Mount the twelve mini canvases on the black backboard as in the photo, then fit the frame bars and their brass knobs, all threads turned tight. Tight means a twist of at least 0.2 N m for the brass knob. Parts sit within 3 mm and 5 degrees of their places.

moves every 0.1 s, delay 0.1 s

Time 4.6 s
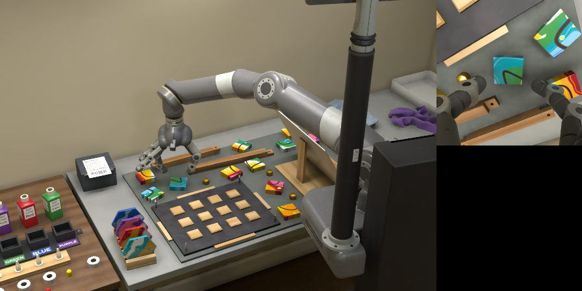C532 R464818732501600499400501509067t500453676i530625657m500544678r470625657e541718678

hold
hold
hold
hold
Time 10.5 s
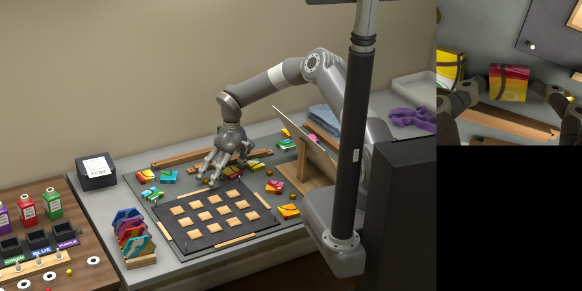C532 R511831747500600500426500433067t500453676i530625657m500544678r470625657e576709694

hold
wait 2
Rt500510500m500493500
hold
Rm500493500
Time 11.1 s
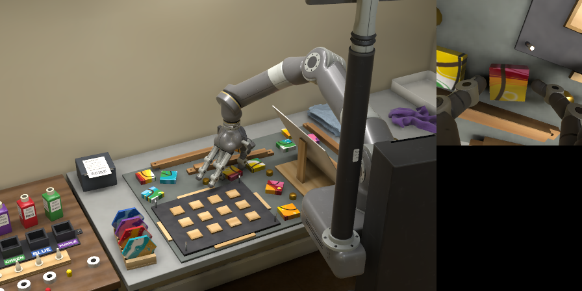C532 R511830747500600500426500433065t500455676i530625657m500543678r470625657e576708694

Rm500494500
Rt500503500m500494500
Rt500505499m500494500
Rt500507499
Rt500508498
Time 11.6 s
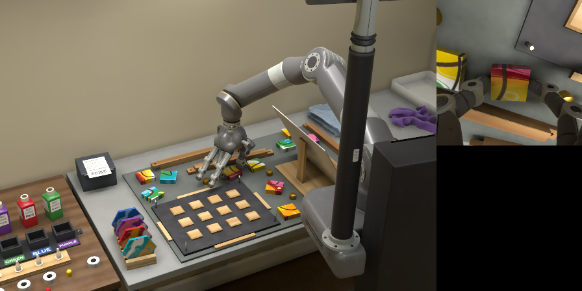C532 R511830747500600500426500433053t500461676i530625657m500537679r470625657e576708694

Rt500509498
Rt500509498
hold
hold
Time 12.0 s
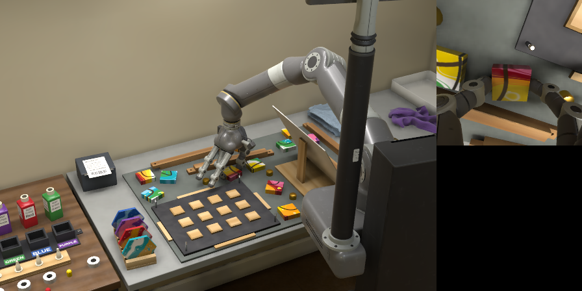C532 R511830747500600500426500433052t500464676i530625657m500539680r470625657e576708694

R500492499
R500483498
R500474495500499500500
R500470488500497499500
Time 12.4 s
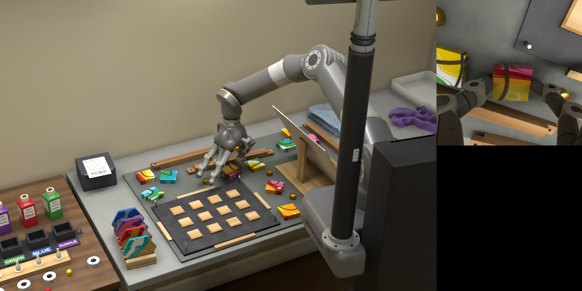C532 R511826746500600500426500433051t500465675i530625657m500540680r470625657e577705693

R499470474500490499500
R499475459500481500500
R500482450500472500500
R501489445499466500500e512475490
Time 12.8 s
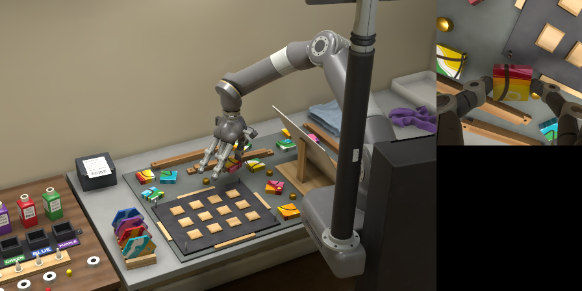C532 R511814735500600501438501421051t500465675i530625657m500540680r470625657e580692689

R500496442499464499500e510481491
R500498442499464499500
R499499442499464500500
R499501443499465500500
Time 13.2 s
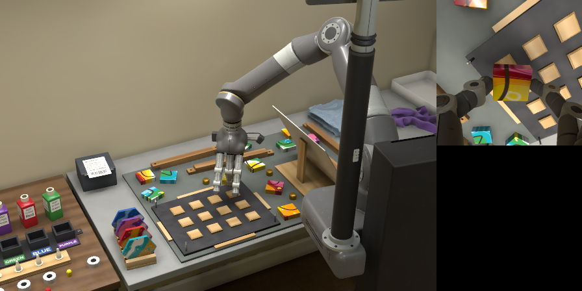C532 R511811710500600501488501401051t500465675i530625657m500540680r470625657e584681684

R500503445499469500500
R500504449499475500500
R500507458499483499500
R500511469499491500500
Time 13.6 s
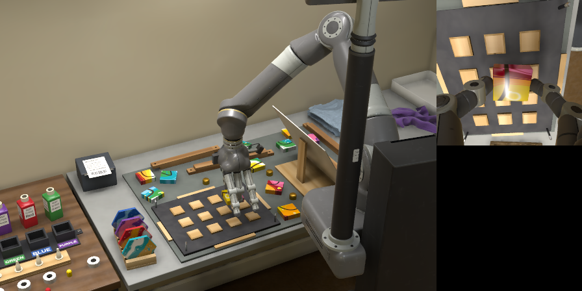C532 R510812685500600501536501407051t500465675i530625657m500540680r470625657e583675679

R500515483499497500500e493508504
R500515494
R500509499
hold
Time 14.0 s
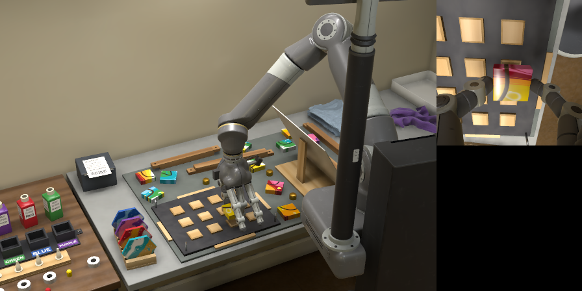C532 R510818676500600500543500410051t500465675i530625657m500540680r470625657e579678680

hold
hold
R501503501499500500500
R502506502
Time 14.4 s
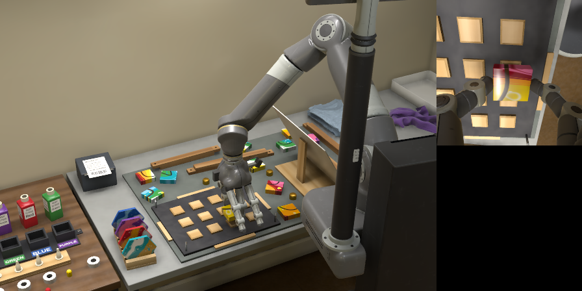C532 R510818676500600500543500410051t500465675i530625657m500540680r470625657e579678680

R502509503498499500500
R501511502497499500500
R501512501
R501510501
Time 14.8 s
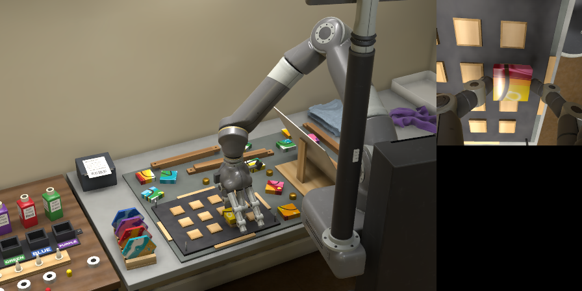C532 R511822677500600497544497410051t500465675i530625657m500540680r470625657e579682683

R500506500
R500503500
R500502500
hold
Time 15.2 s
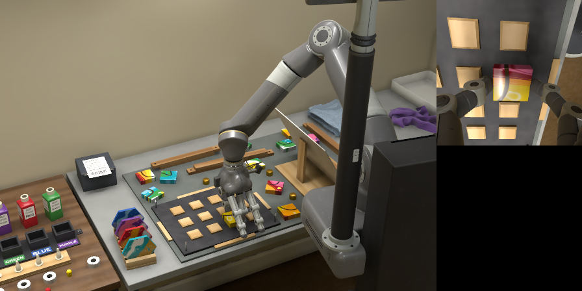C532 R511825677500600496544497410051t500465675i530625657m500540680r470625657e578684684

hold
hold
R501499500t500499500m500496499
R500498500t500501500m500499500
Rt500499500m500501500
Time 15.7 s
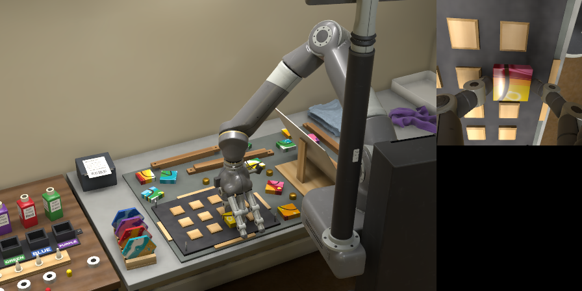C532 R511826677500600497544497410052t500464676i530625657m500540680r470625657e578684684

R500499500t500498500m500503500
R501495500t500496500m500504500
R501489500t500490500m500507499
R503480501500502500500m500503499
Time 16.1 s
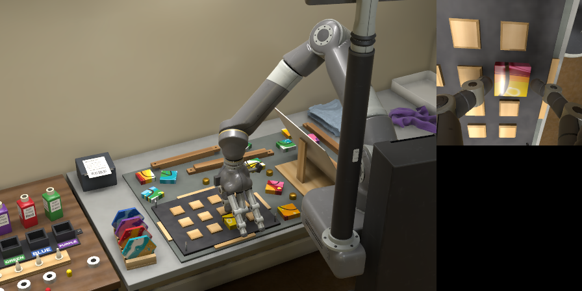C532 R511824678500600497544497410058t500462676i530625657m500543680r470625657e578683683

R506474502500506500500m500500499
R512476504500517500500m500498499
R518483505500528500500
R519489505500535500500e515484491
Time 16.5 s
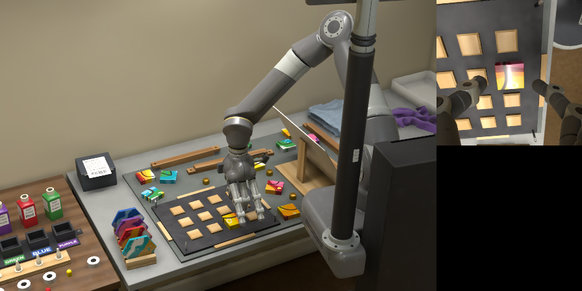C532 R515814679500600497526497403067t500454676i530625657m500545679r470625657e584675680

R519494505500538499500
R518497505500539499500
R517498504500539500500
R516498505500539500500
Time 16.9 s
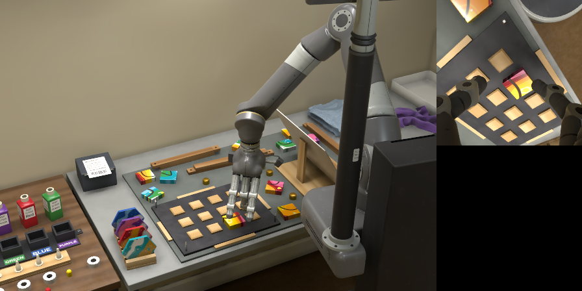C532 R523811681498600498467498406067t500454676i530625657m500544678r470625657e589668675

R516498505500539499500
R516499504500539499500
R516500504500539499500
R517499505500539500500
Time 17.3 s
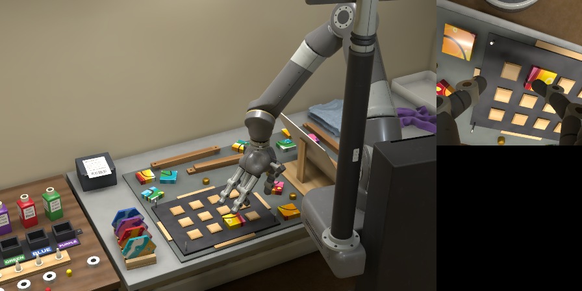C532 R530811682498600499423498436067t500454676i530625657m500544678r470625657e589663670

R517500505500539500500e501492491
R516500504500539499500e499493491
R516500504500539499500e497493491
R516500504500539499500e497493491
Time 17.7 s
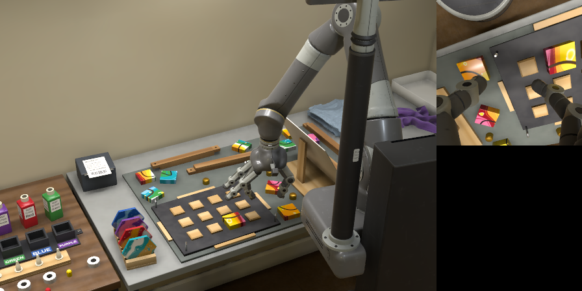C532 R538811685499600500400499500067t500454676i530625657m500544678r470625657e589659665

R517501505500539499500
R516501505500539500500
R516501505500539500500
R518501505499537499500
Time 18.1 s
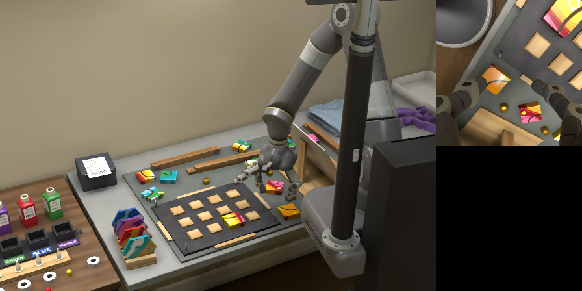C532 R545811687499600501419499558067t500454676i530625657m500544678r470625657e588656661

R519503505499534500500
R520507505500528500500
R519511505500521499500
R512514503500512500500
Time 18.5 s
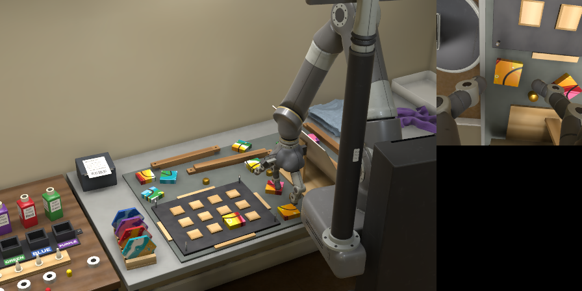C532 R554813689500600500455500590067t500454676i530625657m500544678r470625657e587655660

R504515502500504500500
R501509500
hold
hold
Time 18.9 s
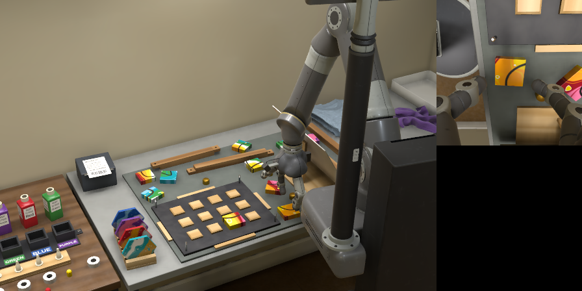C532 R556818690500600499462500593067t500454676i530625657m500544678r470625657e585659664

hold
R500505501
R500510501
R500515501
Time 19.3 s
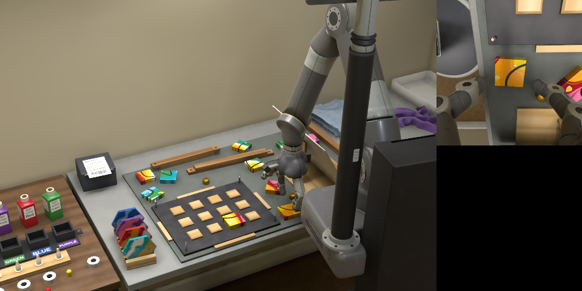C532 R556820690500600500462500592067t500454676i530625657m500544678r470625657e585659664

R500519500501501500500
R501518500
R500515500500500500500
R500510500
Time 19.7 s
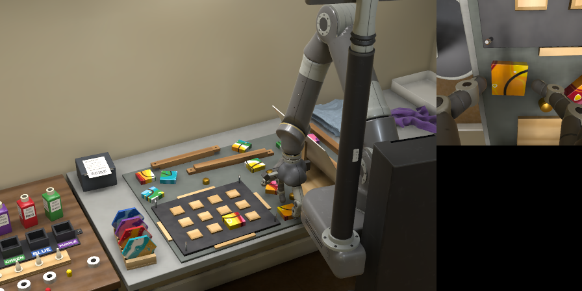C532 R556827690500600500463500593067t500454676i530625657m500544678r470625657e580664668

R500506500
R500502500
R500500500
hold
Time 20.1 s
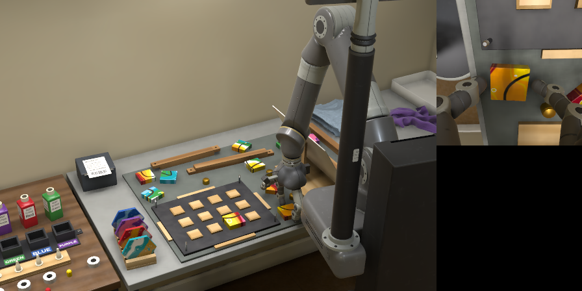C532 R556830690500600500463500593067t500454676i530625657m500544678r470625657e578666670

hold
Rt500509500m500493500
hold
hold
Rm500494500
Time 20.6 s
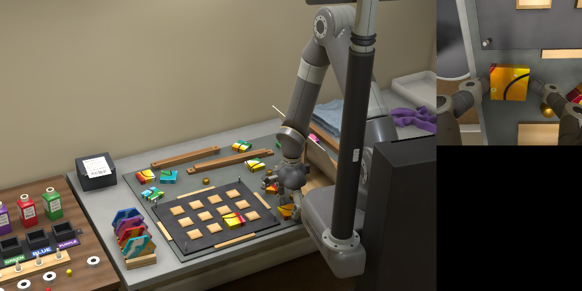C532 R556830690500600500463500593056t500460676i530625657m500539678r470625657e578666670

Rt500503500m500494500
Rt500504500
Rt500506500
Rt500508500
Rt500509500
Rt500509499
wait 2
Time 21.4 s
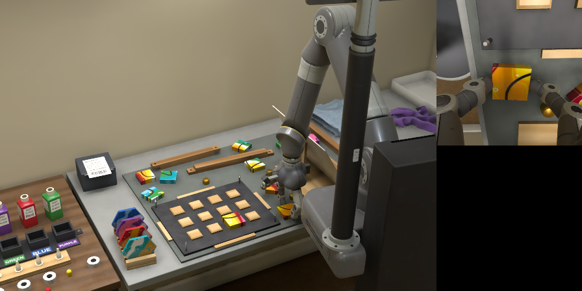C532 R556830690500600500463500593052t500464677i530625657m500539679r470625657e578666670

R500492500
R499483500
R496474500500497500500
R491468500500493500500
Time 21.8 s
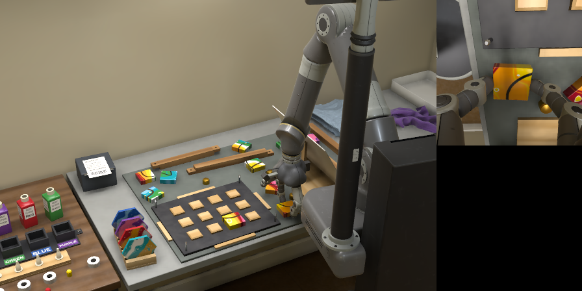C532 R556826690500600500463500593052t500465677i530625657m500540679r470625657e580663668

R479470501500481500500
R467476501499470500500e509495496
R462485501499464500500e504503504
R462492501500461500500e498508509
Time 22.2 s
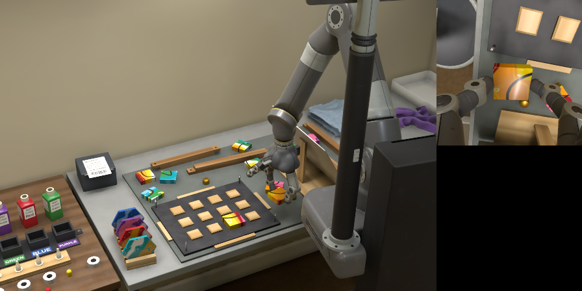C532 R547813690500600500438500579052t500465677i530625657m500540679r470625657e585657662

R462496501500460500500
R461498501500460500500
R461500501500460500500
R462501501500461500500
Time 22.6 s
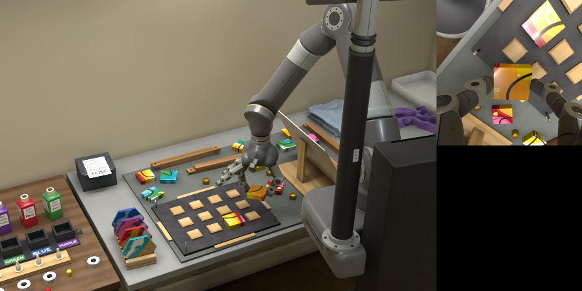C532 R530811691500600500404500528052t500466677i530625657m500540679r470625657e583662667

R463501501500463501500
R463503501500466501500
R466508501500475500500
R471512500500484500500
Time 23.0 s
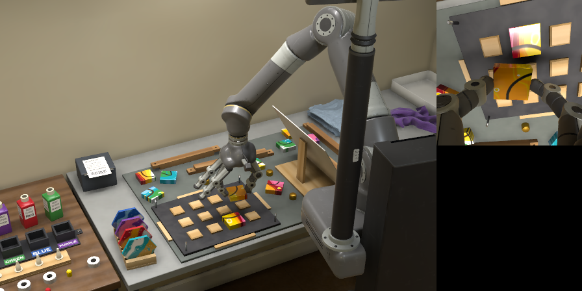C532 R513811692500600500404500471052t500466677i530625657m500540679r470625657e577670673

R482515500500492501500
R494515500501498501500
R500509500
hold
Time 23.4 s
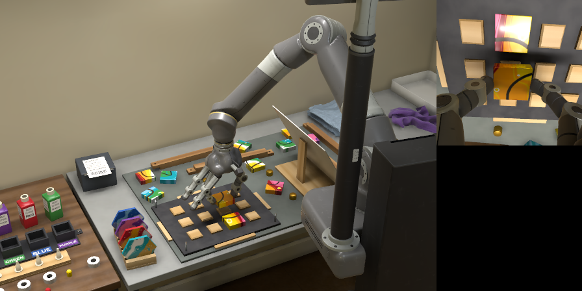C532 R504818692500600500410500456052t500466677i530625657m500540679r470625657e570677676

hold
hold
hold
R501502500
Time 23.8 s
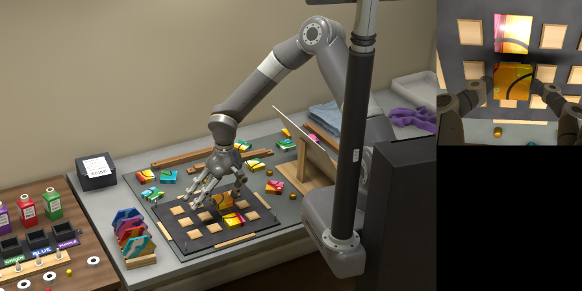C532 R504818692500600500410500456052t500466677i530625657m500540679r470625657e570677676

R501506501500499501500
R502510501500499502500
R502512501501500502500
R501511500501500502500
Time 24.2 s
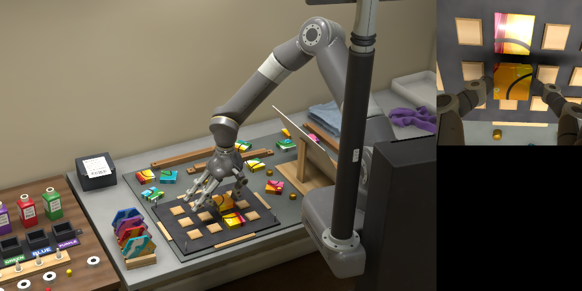C532 R504821692498600500410499456052t500466677i530625657m500540679r470625657e570678677

R500509499500500501500
R501506500
R500503501
R500501500
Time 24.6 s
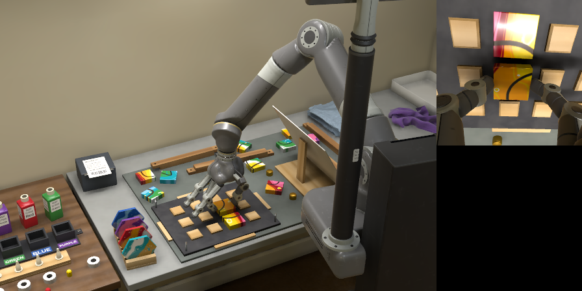C532 R505825692497600501410498456052t500466677i530625657m500540679r470625657e569680678

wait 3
Rt500499500m500496500
R500499500t500501500m500499500
Rt500499500m500501500
R500498500t500498500m500503500
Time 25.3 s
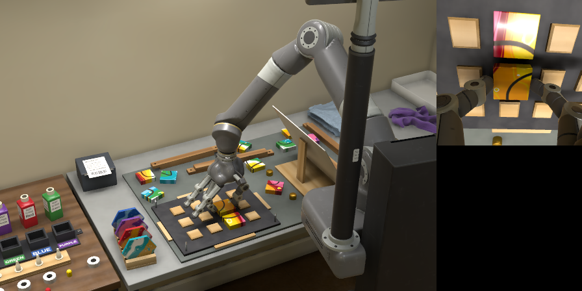C532 R505825692497600501410498456053t500464677i530625657m500541680r470625657e569680678

R500494501t500496500m500504500
R500489502t500488499m500508499
R499481505t500490499m500504499
R499475511500501500500m500500499
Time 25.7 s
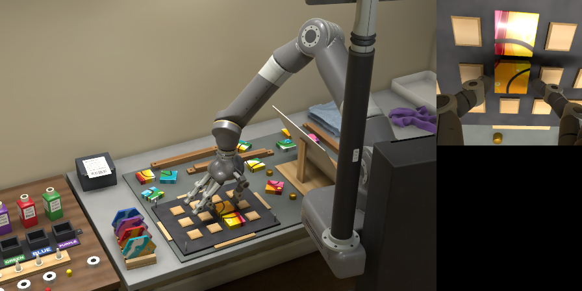C532 R505823692497600501410498456058t500462677i530625657m500544680r470625657e570679678

R501473525500505500500m500497499e516494502
R505477537499510499500t500499500
R517493542499518499500
R530508541499526499500m500499500
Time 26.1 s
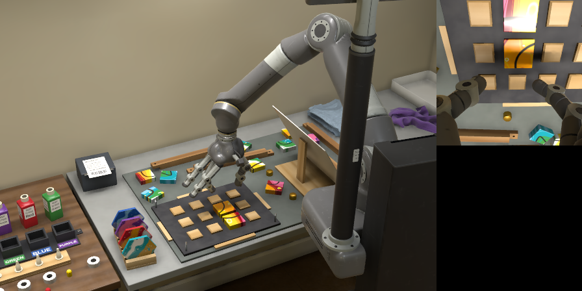C532 R506812703497600501407498463068t500453676i530625657m500545678r470625657e576676678

R544510533499529499500
R553505524500528499500
R555501519500524499500
R551501515500519499500
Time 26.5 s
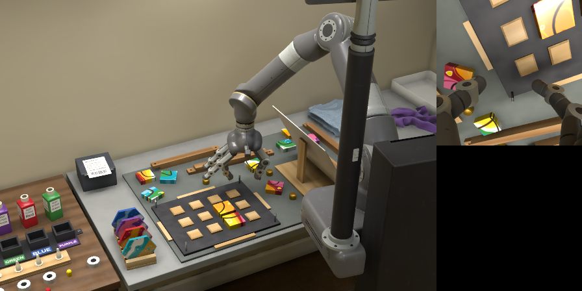C532 R524814718499600500400499505068t500453676i530625657m500545678r470625657e584676680

R543503513500511500500
R534505510500504500500
R524508507
R514509504
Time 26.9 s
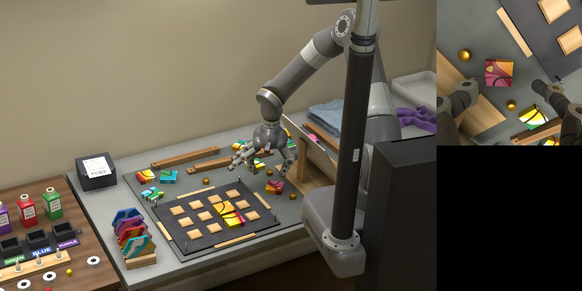C532 R543816723499600500403499523068t500453676i530625657m500544678r470625657e594673680

R506506502
R501502500
hold
hold
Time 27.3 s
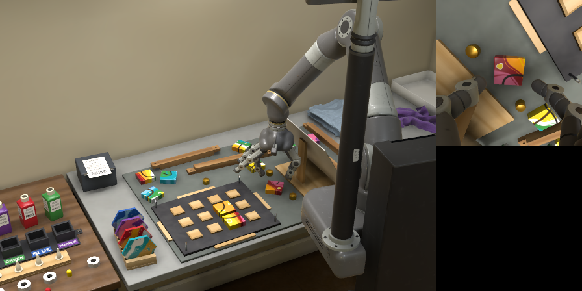C532 R547818725500600500403500523068t500453676i530625657m500544678r470625657e596675681

R500504500500501500500
R501510500e501508506
R500516500
R500519501
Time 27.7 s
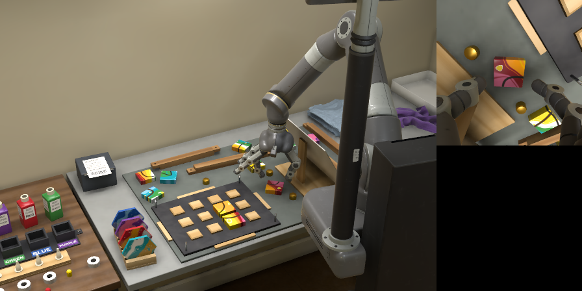C532 R547820724500600500403500524068t500453676i530625657m500544678r470625657e596676682

R500518500
R500515500
R500510499
R500505499500500500500
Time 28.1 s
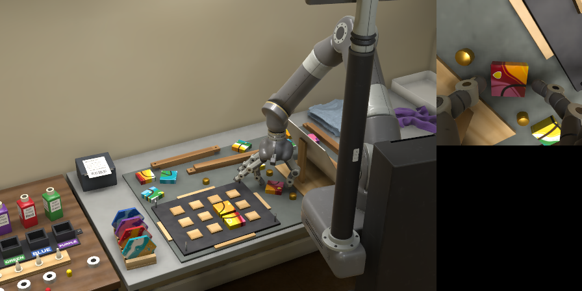C532 R547828725500600500403500524068t500453676i530625657m500544678r470625657e594681685

R500502500
hold
hold
hold
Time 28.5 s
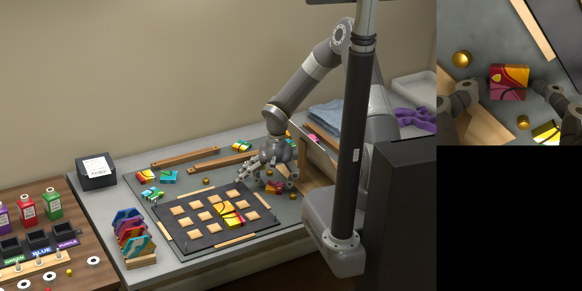C532 R547830725500600500403500524068t500453676i530625657m500544678r470625657e594682686

Rt500510500m500494500
hold
Rm500494500
Rm500494500
Rm500494500
